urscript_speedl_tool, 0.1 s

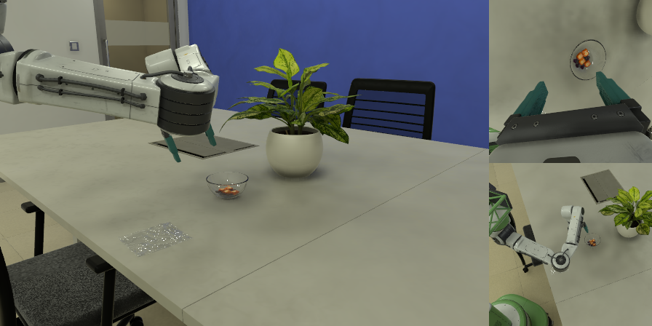R -136 255 1048, 29 95 13, 87 -32 37, 94. Camera 401, 0 27 96, 100 1 0

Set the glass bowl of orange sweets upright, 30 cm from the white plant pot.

speedl(in_tool([0.000, 0.000, 0.000, 0.00, 0.00, 0.00]), a=5)
rq_move(0)
